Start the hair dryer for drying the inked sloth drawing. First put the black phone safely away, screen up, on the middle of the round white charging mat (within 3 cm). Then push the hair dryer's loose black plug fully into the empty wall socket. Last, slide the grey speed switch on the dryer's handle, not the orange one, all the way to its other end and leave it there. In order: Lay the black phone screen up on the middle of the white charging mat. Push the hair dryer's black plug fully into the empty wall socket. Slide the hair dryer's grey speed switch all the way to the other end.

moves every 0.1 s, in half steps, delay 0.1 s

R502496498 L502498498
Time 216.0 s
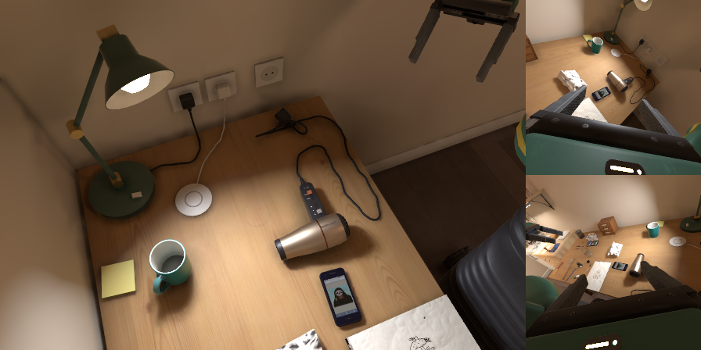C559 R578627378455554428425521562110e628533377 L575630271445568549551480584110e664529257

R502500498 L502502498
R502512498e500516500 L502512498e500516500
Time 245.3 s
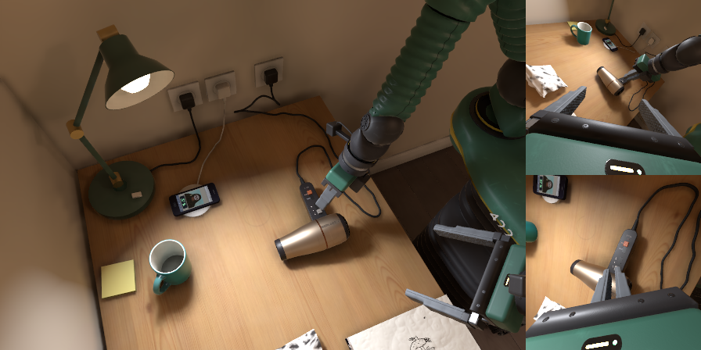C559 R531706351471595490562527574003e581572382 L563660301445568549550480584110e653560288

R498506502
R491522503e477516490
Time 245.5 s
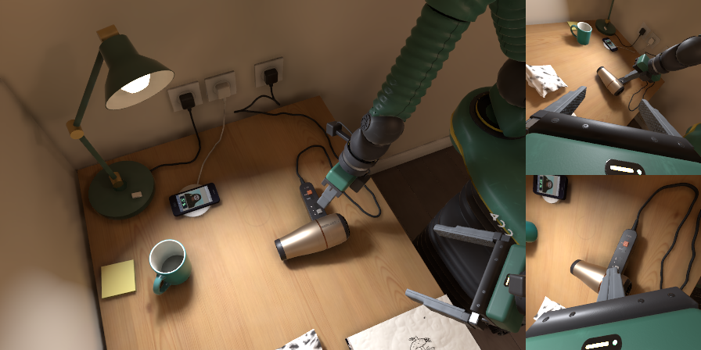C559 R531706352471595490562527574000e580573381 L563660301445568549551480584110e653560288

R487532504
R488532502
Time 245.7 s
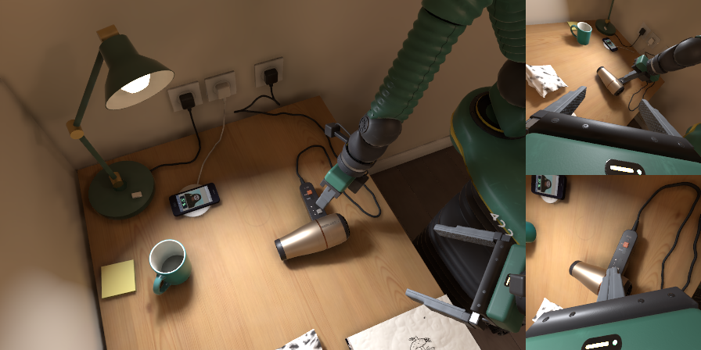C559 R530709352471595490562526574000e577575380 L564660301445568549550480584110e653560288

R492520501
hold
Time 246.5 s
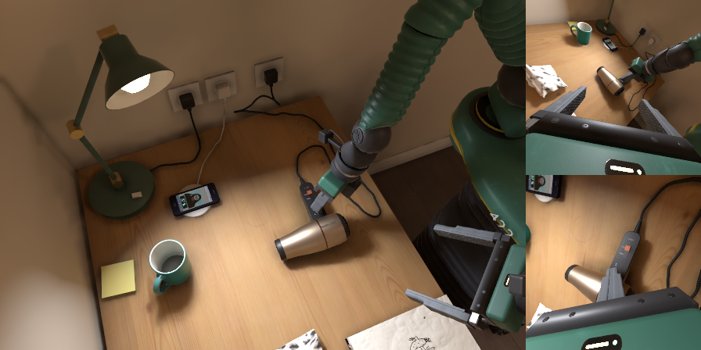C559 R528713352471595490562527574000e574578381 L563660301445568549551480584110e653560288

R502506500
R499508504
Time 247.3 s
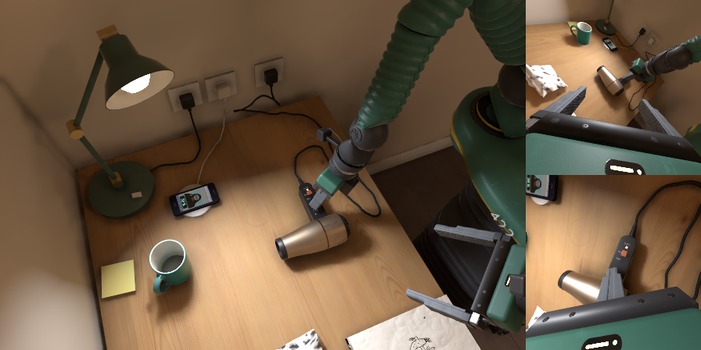C559 R527715356471595490562527574000e572579384 L564660301445567549551480584110e653560288

R495508517
R498506512
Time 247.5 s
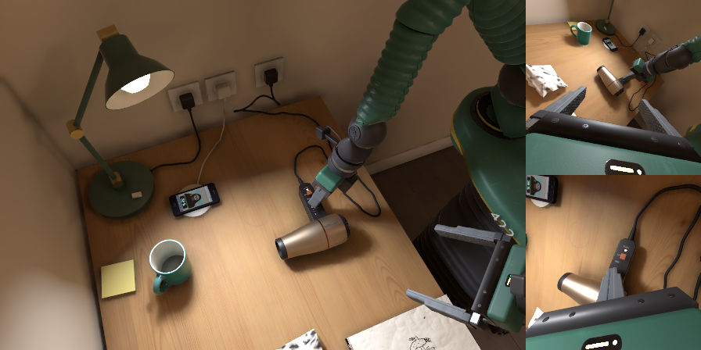C559 R526715357470595490562527574000e572580385 L564660301445567549551480584110e653560288

R499506508
hold
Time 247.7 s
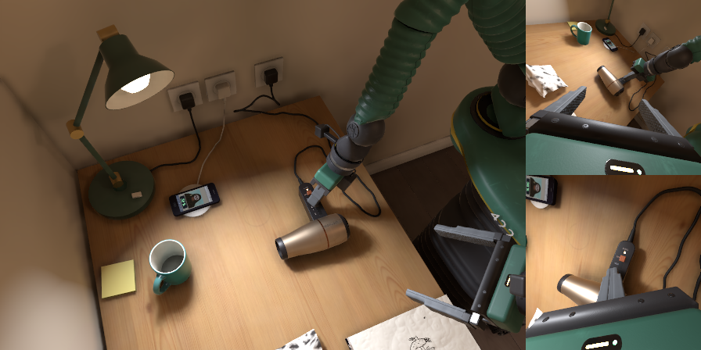C559 R526715358471595490562527574000e572580385 L564660301445567549551480584110e653560288

hold
R501486508e513488494
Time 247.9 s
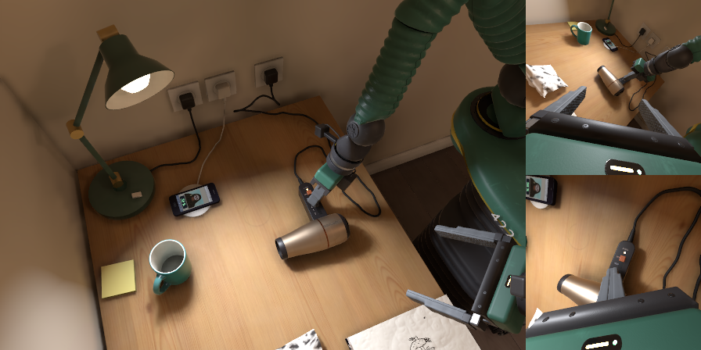C559 R526715358471595490562527574000e572580386 L564660301445567549551480584110e653560288

R501462508502502500540e533470485
R508436503502500502540
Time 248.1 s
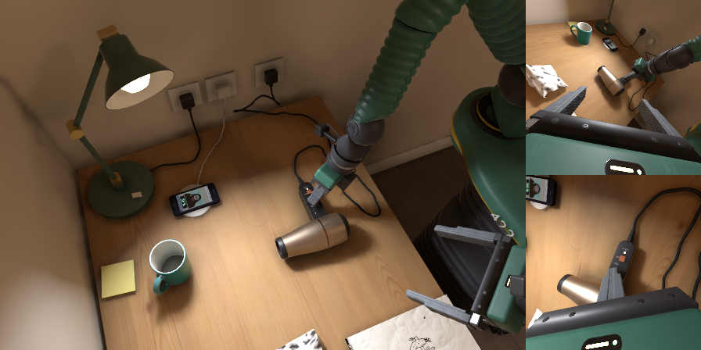C559 R526714359471595490562527574000e575577384 L563660301445568549550479584110e653560288

R520424503500500502538
R528420504500500500540
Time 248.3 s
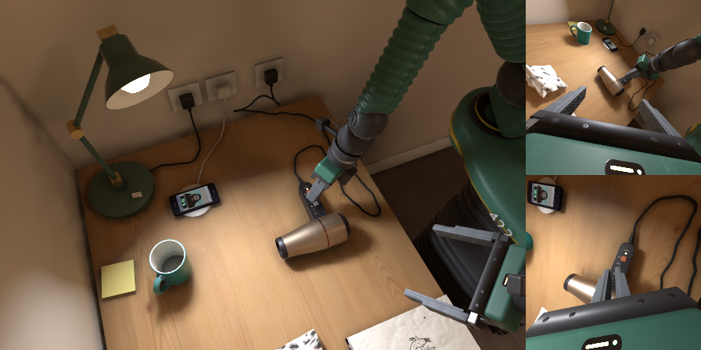C559 R526708359470595491562527574018e578574385 L563660301445568549551479584110e653559288

R531412507500500500540
R531414507500500498540
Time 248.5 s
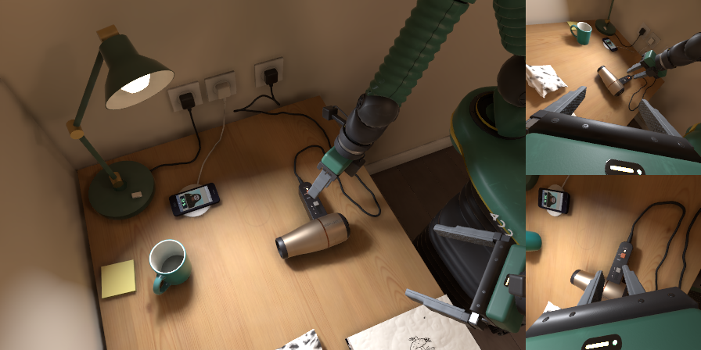C559 R530698359469595491562527573054e590567392 L564660301445568550551479584110e653559288

R528432504500498498540
R518456503500498498535
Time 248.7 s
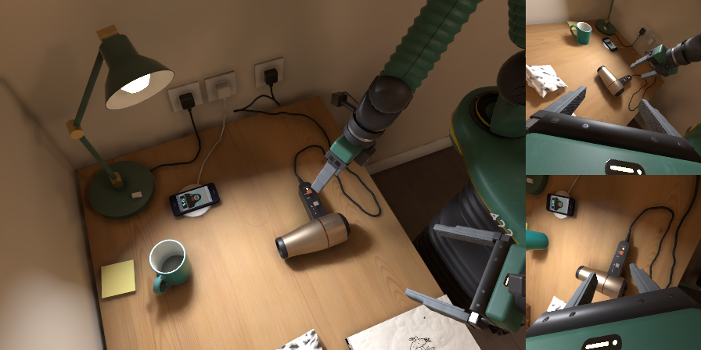C559 R533689360470595491562527574082e598564394 L563660301445568550551479584110e653559288

R510480502
hold
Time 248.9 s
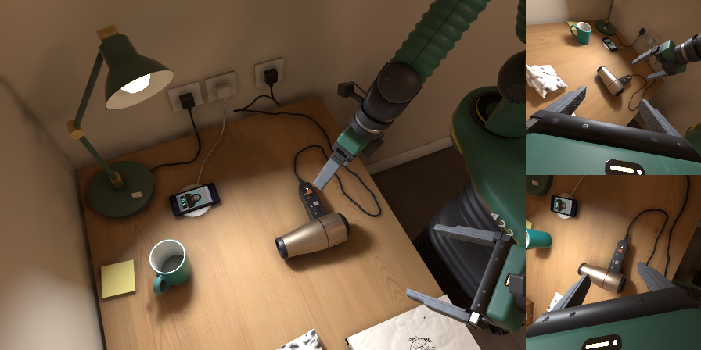C559 R534685361470595491562527574110e601563395 L564660301445568549551480584110e653559288

hold
hold
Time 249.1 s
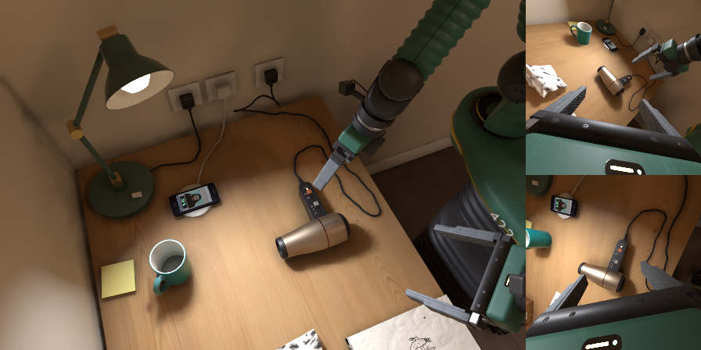C559 R535685361470595491562526574110e601563395 L563660301445568549551480584110e653559288

R502496500
hold
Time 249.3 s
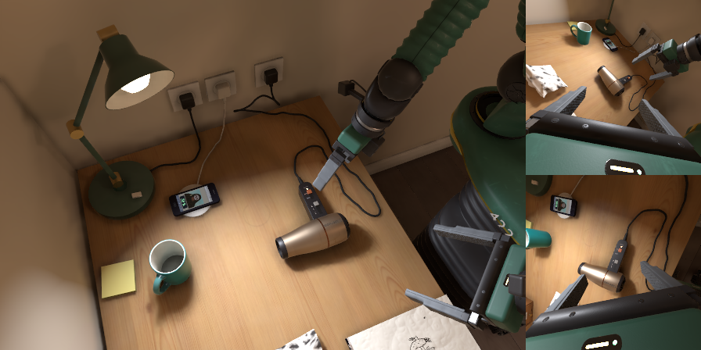C559 R534685361470595491562526574110e601564395 L563660301445568549551480584110e653559288

hold
hold
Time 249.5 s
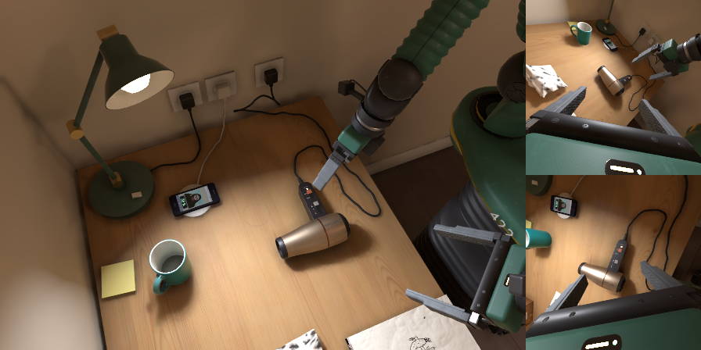C559 R534685361470595491562526574110e601564395 L563660301445568549551480584110e653559288

hold
hold
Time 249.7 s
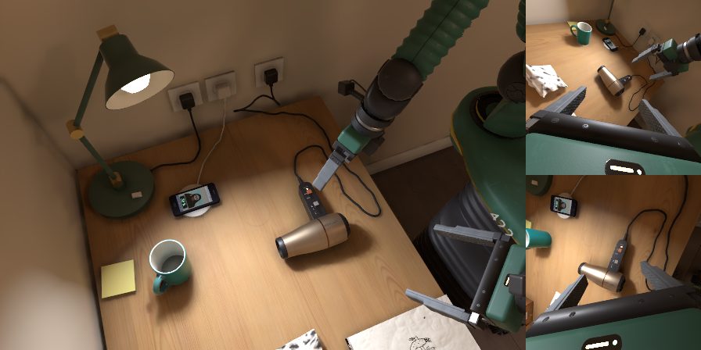C559 R534685361470595491562526574110e601564395 L563660301445568549551480584110e653559288

hold
hold
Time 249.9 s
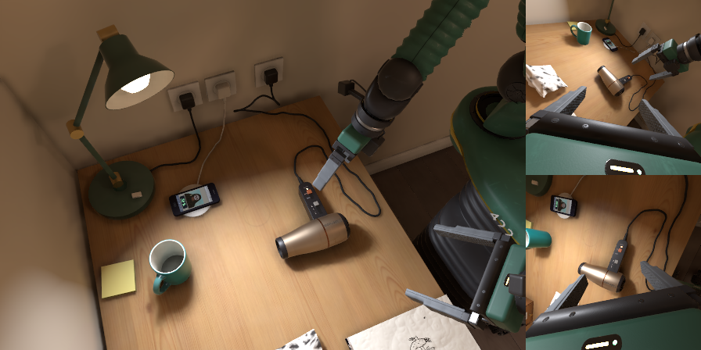C559 R534685361470595491562526574110e601564395 L563660301445568549551480584110e653559288

hold
hold
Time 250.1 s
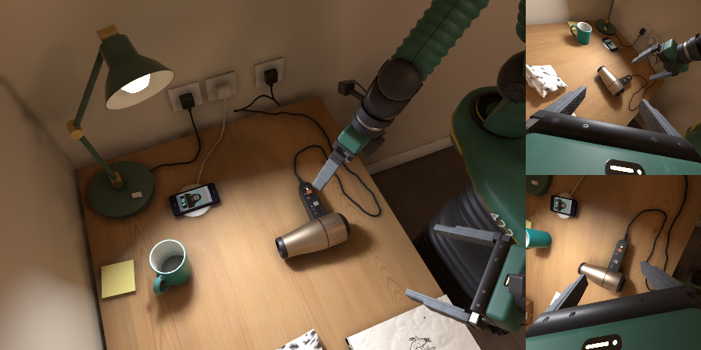C559 R534685361470595491562526574110e601564395 L563660301445568549551480584110e653559288

hold
hold
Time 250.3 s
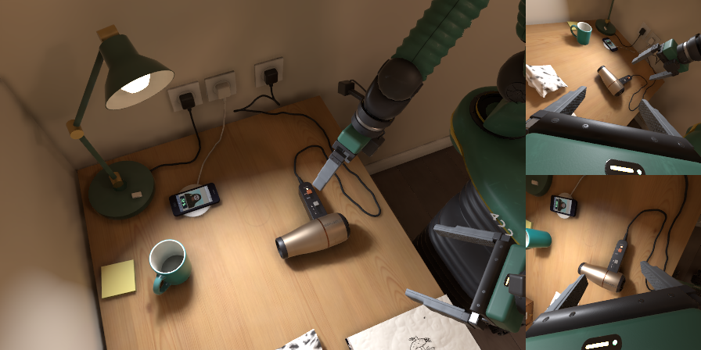C559 R534685361470595491562526574110e601564395 L563660301445568549551480584110e653559288

hold
hold
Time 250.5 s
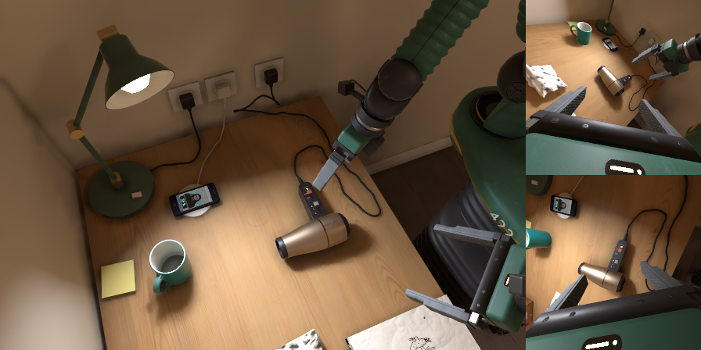C559 R534685361470595491562526574110e601564395 L563660301445568549551480584110e653559288

done
